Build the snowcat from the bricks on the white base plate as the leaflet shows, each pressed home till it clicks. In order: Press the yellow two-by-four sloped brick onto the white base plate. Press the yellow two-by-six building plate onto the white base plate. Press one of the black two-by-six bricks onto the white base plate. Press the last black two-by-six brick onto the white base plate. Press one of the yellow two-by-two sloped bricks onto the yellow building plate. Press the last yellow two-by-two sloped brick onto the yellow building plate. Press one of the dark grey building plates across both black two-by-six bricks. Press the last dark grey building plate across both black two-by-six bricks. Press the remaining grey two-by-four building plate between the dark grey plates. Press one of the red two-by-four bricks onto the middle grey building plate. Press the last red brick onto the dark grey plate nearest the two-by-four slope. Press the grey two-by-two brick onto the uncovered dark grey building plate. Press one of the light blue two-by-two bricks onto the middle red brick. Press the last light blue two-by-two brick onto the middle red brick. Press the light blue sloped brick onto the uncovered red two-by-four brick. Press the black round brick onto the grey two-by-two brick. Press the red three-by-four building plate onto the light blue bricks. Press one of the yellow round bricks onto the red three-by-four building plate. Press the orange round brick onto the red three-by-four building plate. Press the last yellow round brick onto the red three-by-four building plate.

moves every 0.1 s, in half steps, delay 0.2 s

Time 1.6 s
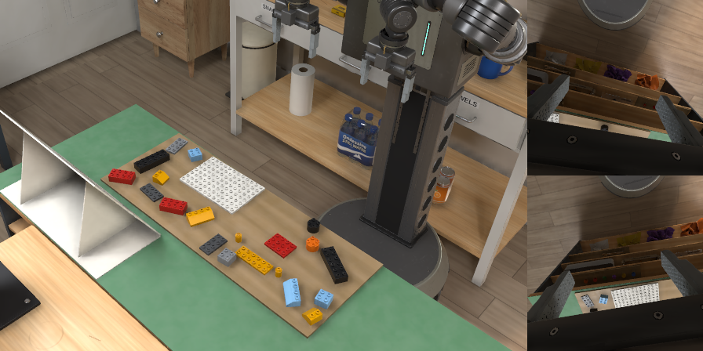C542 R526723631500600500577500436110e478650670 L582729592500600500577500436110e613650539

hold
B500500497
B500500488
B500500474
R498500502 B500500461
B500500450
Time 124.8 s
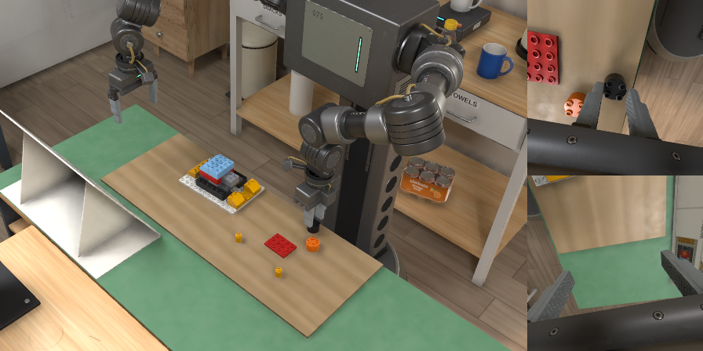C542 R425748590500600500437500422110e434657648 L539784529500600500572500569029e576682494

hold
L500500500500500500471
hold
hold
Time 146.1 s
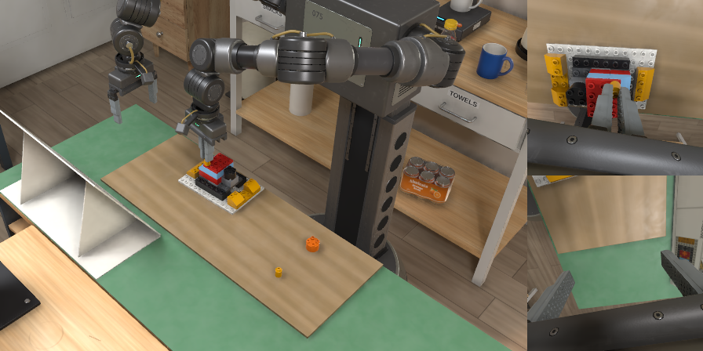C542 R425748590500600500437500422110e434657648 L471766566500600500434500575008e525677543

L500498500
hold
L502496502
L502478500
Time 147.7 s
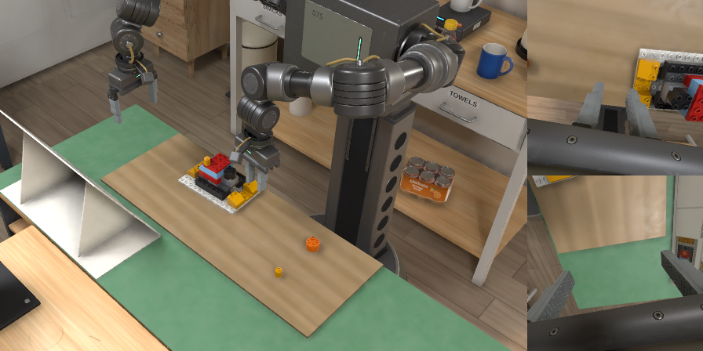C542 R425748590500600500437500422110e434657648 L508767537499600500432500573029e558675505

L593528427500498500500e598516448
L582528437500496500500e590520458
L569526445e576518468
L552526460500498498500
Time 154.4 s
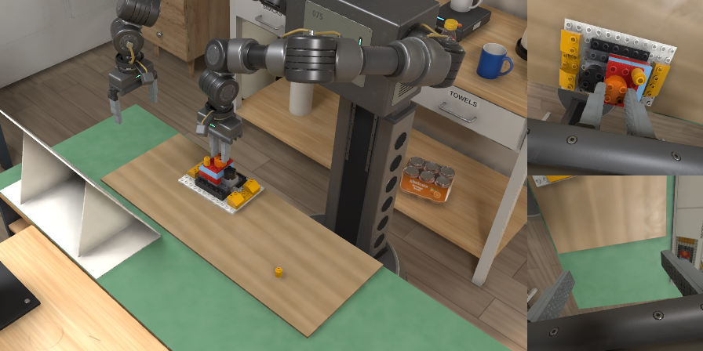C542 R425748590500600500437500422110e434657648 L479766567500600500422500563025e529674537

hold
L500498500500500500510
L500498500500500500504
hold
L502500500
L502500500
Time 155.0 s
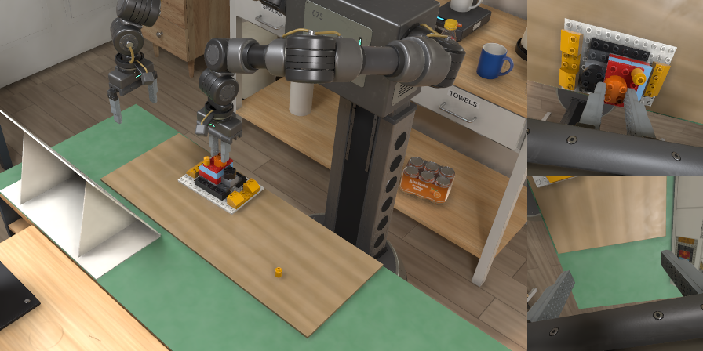C542 R425748590500600500437500422110e434657648 L479766567500600500422500563029e529673538

L500484500
L502464498
L514460475
L529472444500500500484
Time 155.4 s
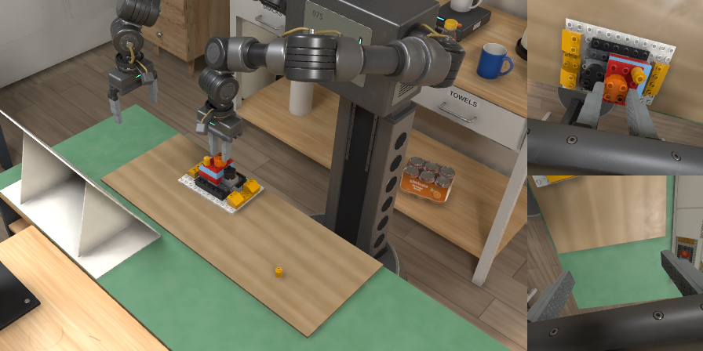C542 R424748590500600500437500422110e434657648 L479763567500600500422500563029e530671538

L544496413
L552512393e557496423
L555524389
L555526389
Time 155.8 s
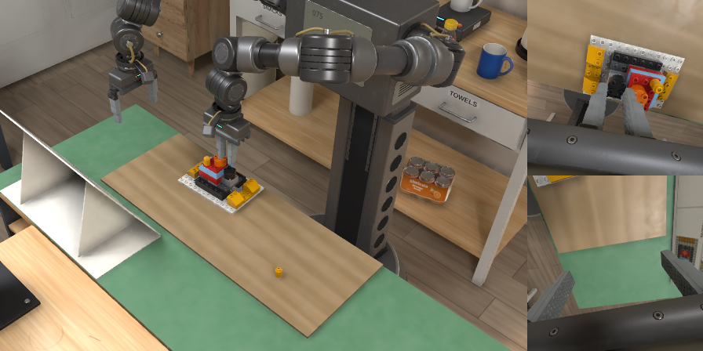C542 R425748590500600500437500422110e434657648 L487761552500600500422500563013e539669525

L554528393
L554528391
L555528389
L555528389e562510450
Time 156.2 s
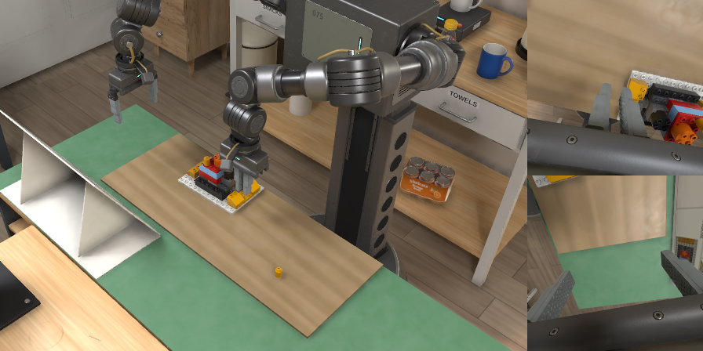C542 R425748590500600500437500422110e434657648 L498766530500600500422500563013e552672511

L555528389500502500500
L554526393
L548528404
L540528418
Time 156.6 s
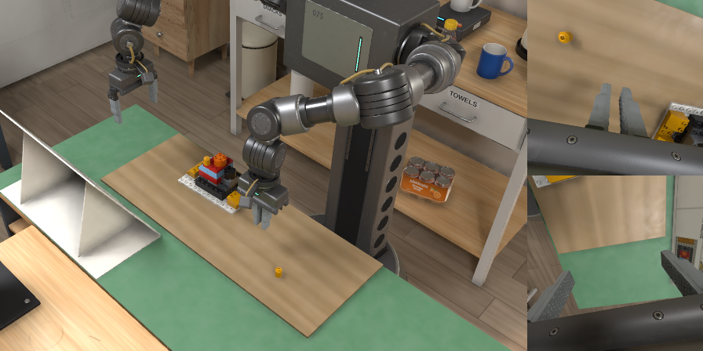C542 R425748590500600500437500422110e434657648 L509772507500600501423499564013e565674501

L530526438
L521522456
L514520473e510522490
L508518486e505522493
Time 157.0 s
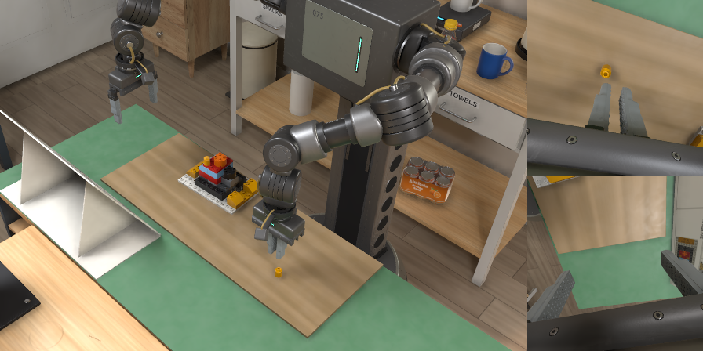C542 R425748590500600500437500422110e434657648 L516777493500600501423499563013e571678497

Le503516495
hold
L500500500
hold
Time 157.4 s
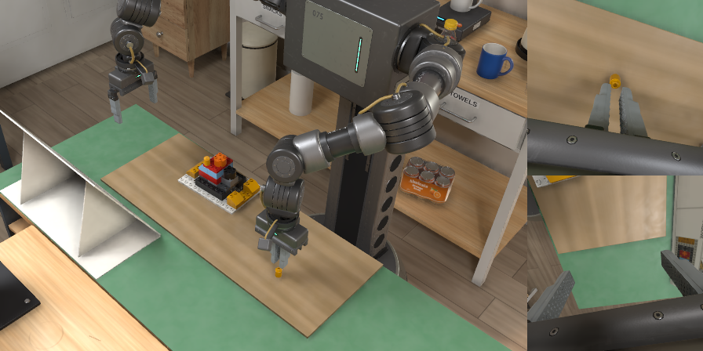C542 R425748590500600500437500422110e434657648 L517779492500600501423499563013e572682496

hold
L500514500
L500528500
L500532500
L498522498
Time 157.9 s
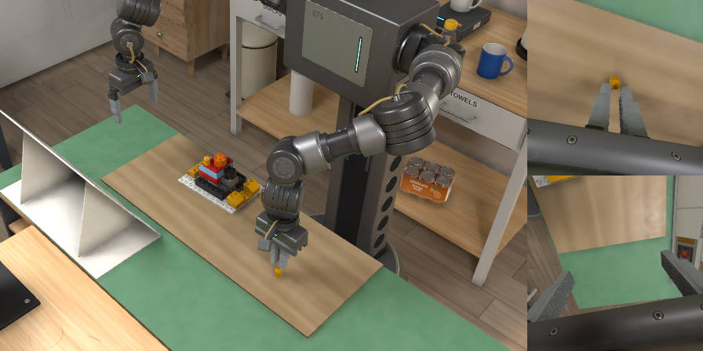C542 R425748590500600500437500422110e434657648 L517782492500600500423500563013e571684496

L500512500
hold
L500500502498500500487
hold
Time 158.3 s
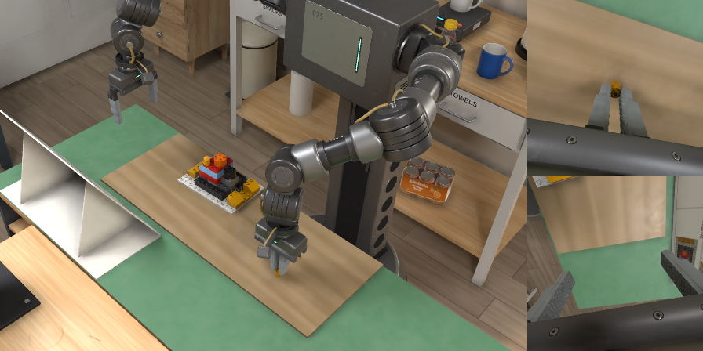C542 R425748590500600500437500422110e434657648 L517785492500600500423500563013e571686496

hold
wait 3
L500482500
L498462502
L493444516
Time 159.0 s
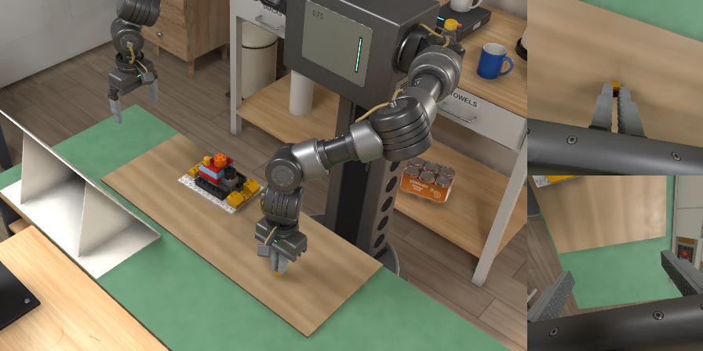C542 R425748590500600500437500422110e434657648 L517785492500600500423500563008e571685496

L484440537502498498500
L471446566502496498500
L461456588500494500500
L455468601500494500500
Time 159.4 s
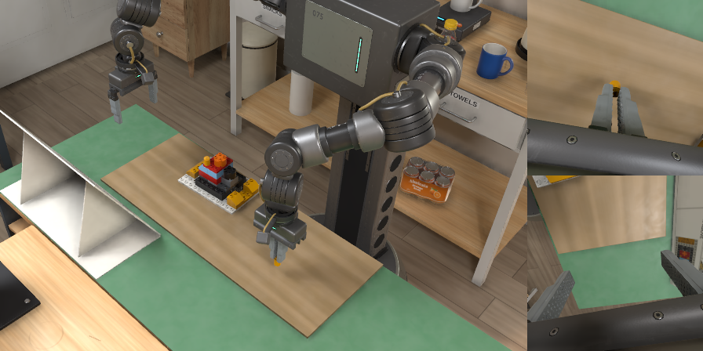C542 R425747590500600500437500422110e434657648 L515774496500600500422500563008e569678498

L451472604500494500500
L453474604502494500500e441478543
L454474606500494500500e439480547
L454474606500494500500e440484549
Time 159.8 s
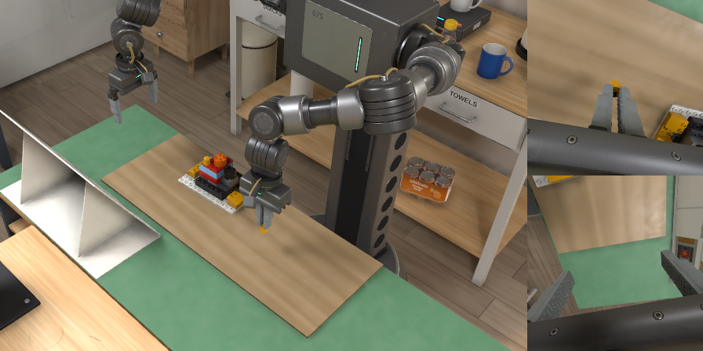C542 R425748590500600500437500422110e434657648 L505768516500600500419500559008e559674505

L454476606500494500500
L453474604502494500500
L453474604502494500500
L453474602500494500500e442476573
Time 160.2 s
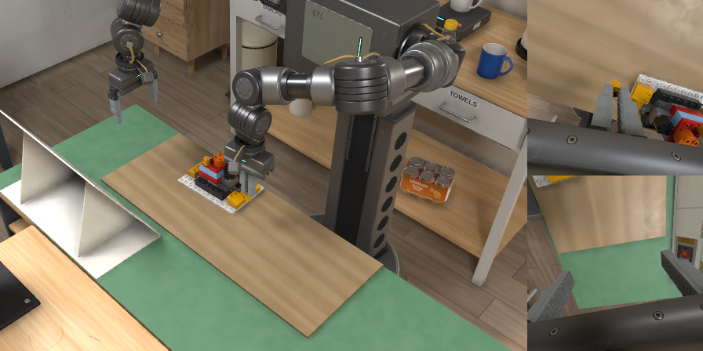C542 R425748590500600500437500422110e434657648 L496762538500600499417500556008e547671515

L453476604500494500500e444466585
L453478604500494500500e448474586
L455484603500494500500
L461498590
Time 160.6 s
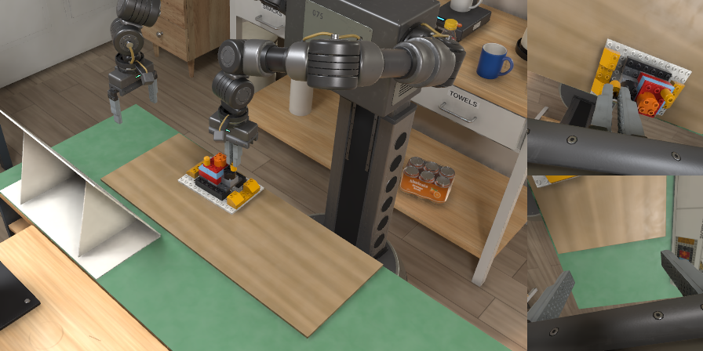C542 R425748590500600500437500422110e434657648 L486757558500600500415501552008e535666532

L469514568500496502500
L482528538502496502500
L494536513
L500532500500498500500
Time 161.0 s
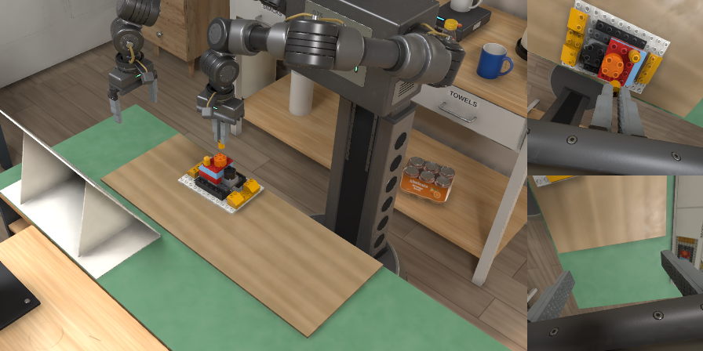C542 R424748590500600500437500422110e434657648 L479758575500600500413500549008e527669543

L502522498
hold
hold
hold
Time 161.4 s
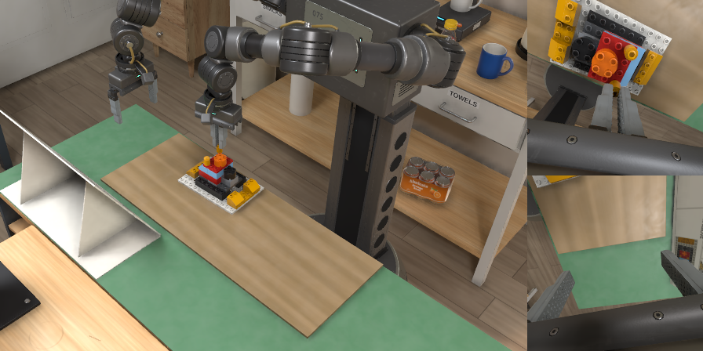C542 R425748589500600500437500422110e434657648 L479764576500600500412500548008e526673543

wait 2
L500500500
L500502502
L500506502
L500510502
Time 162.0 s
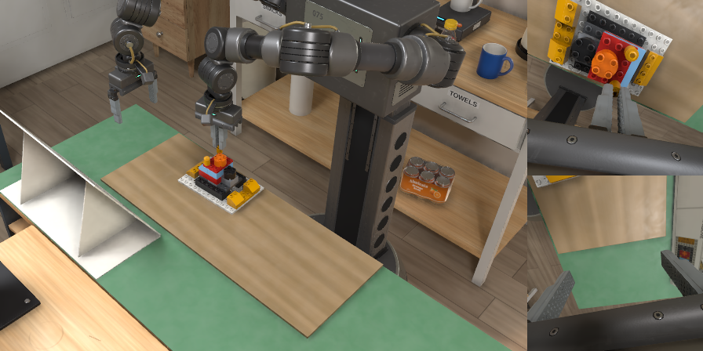C542 R425748590500600500437500422110e434657648 L479764576500600500412500548008e526673543

L500510500
L500512500
L500514500
L500516500
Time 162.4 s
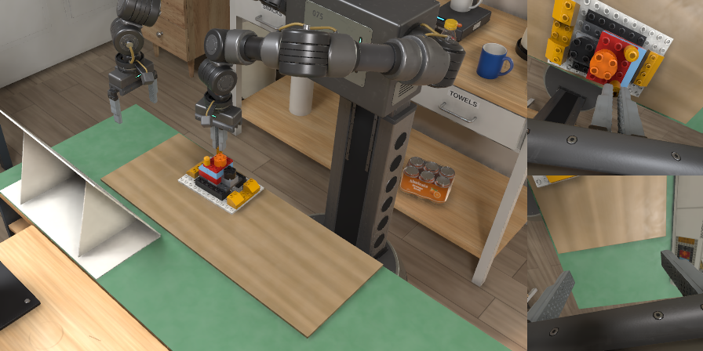C542 R425748590500600500437500422110e434657648 L478765576500600500412500548008e526674543

hold
L500508500
L500502500
L500498500
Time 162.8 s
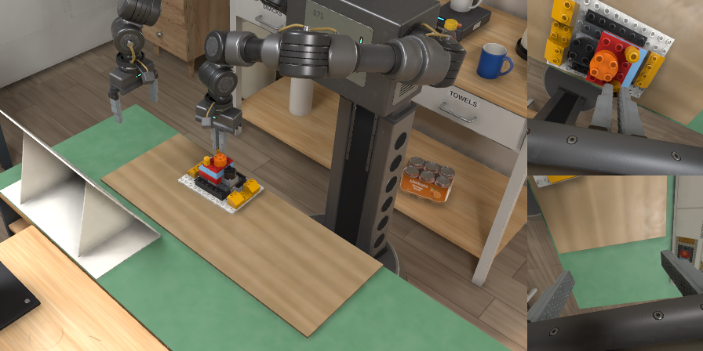C542 R425747590500600500437500422110e434657648 L479766576500600500412500548008e526674543

hold
hold
hold
hold
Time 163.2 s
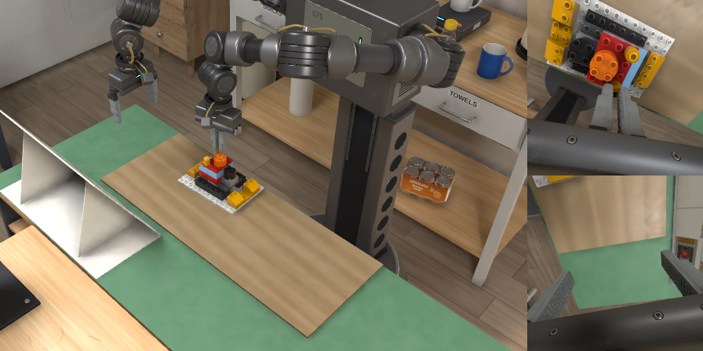C542 R425748590500600500437500422110e434657648 L478766576500600500412500548008e526674543

L500498500500500500510
L500498500500500500505
hold
hold
hold
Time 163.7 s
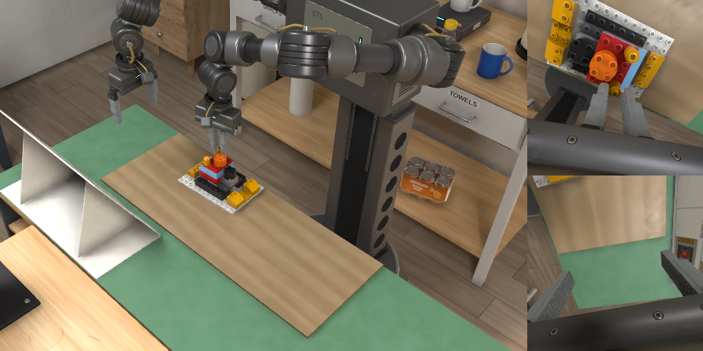C542 R425748590500600500437500422110e434657648 L478766576500600500412500548014e526674543

hold
L502496500
L502478502
L504460497
L522456474
L545464447500500500540
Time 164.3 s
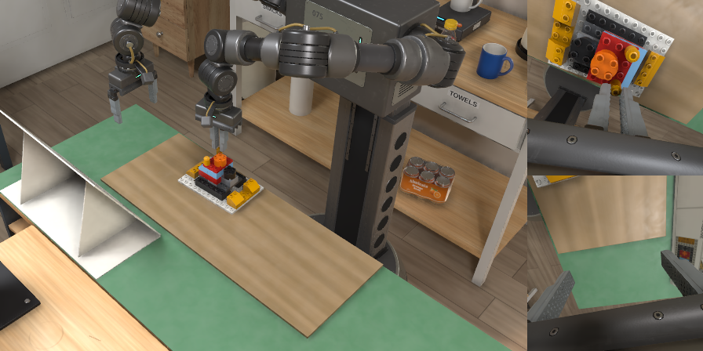C542 R425748590500600500437500422110e434657648 L479763576500600500412500548013e527672543

L567480421500500500540e559472419
L577492407500500500540e571478408
L584498402500500500540e579488405
L585502404500500500540e583496408
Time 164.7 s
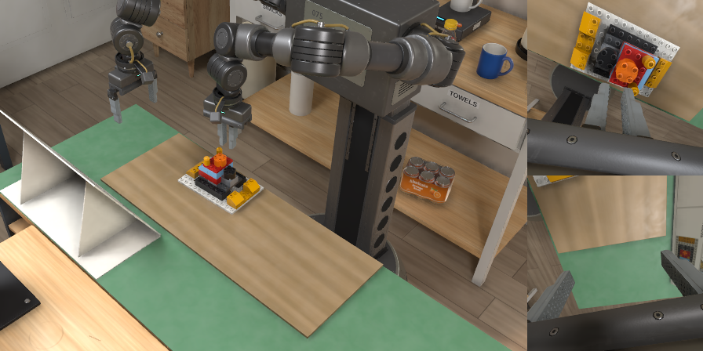C542 R425748590500600500437500422110e434657648 L488757564500600500412500548031e537666528

L583502404500500498540e585496418
L583502404500500498540e590496425
L584502402500500498537e595498430
L584502402e600500436
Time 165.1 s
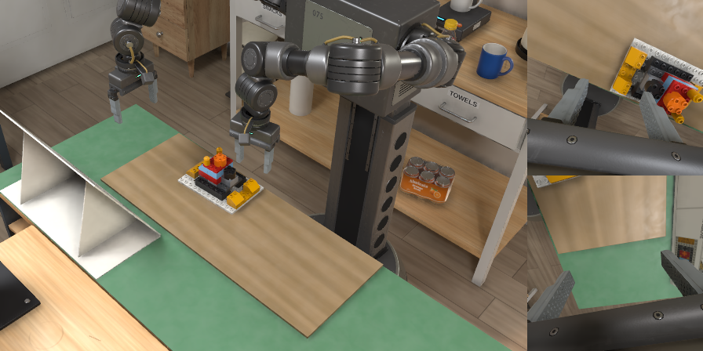C542 R425748590500600500437500422110e434657648 L505757545500600500412500548080e555665511

L584504402e603504441
L581504406e603506449
L571508418e587508462
L559510433e574508471
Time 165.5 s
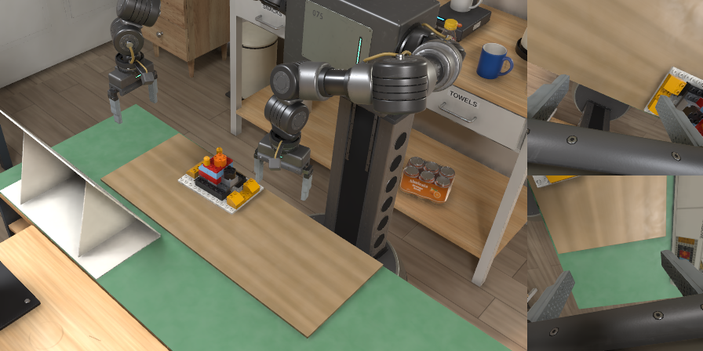C542 R425748590500600500437500422110e434657648 L522758525500600500412500548110e576666499

L545512447e553510480
L534514462500500500500e540512485
L518514476
L510514488
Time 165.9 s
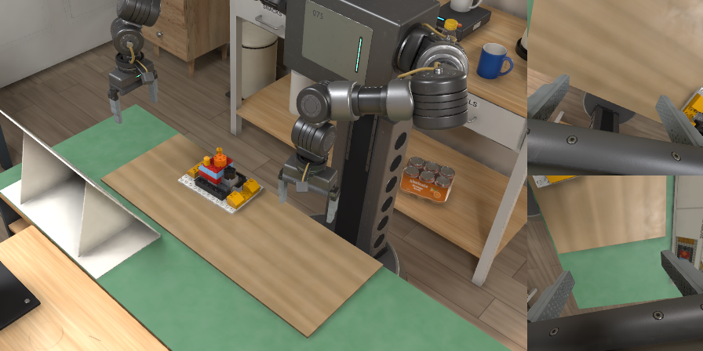C542 R425748590500600500437500422110e434657648 L533760512500600500412500548110e588668494

hold
hold
hold
hold
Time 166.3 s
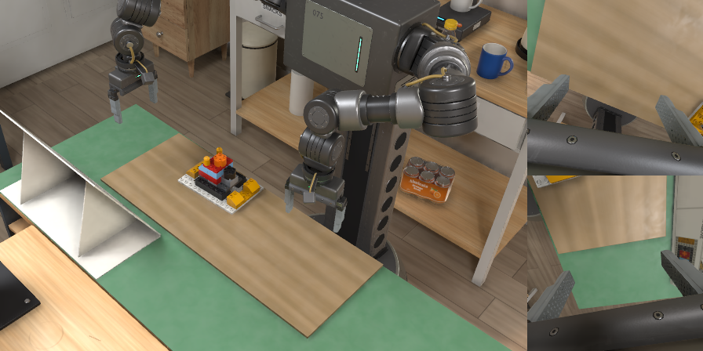C542 R425748590500600500437500422110e434657648 L535762510500600500412500548110e590670493

L500500500
hold
hold
hold
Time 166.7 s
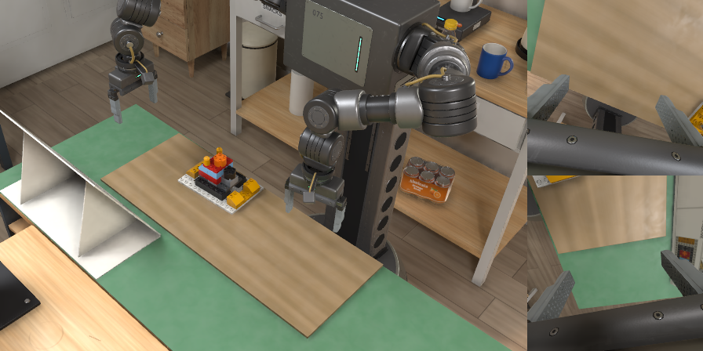C542 R425748590500600500437500422110e434657648 L535762510500600500412500548110e589670494

hold
hold
hold
hold
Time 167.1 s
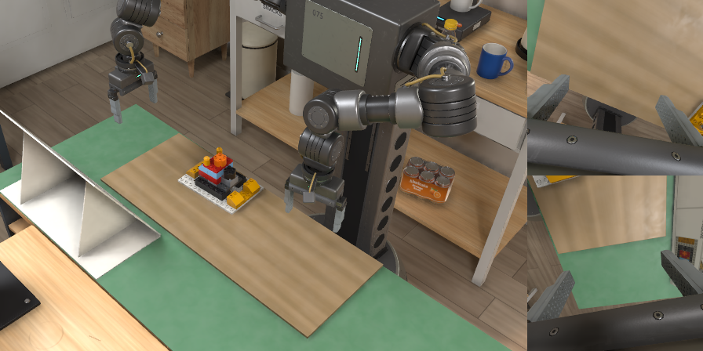C542 R425748590500600500437500422110e434657648 L535762510500600500412500548110e589670494

done
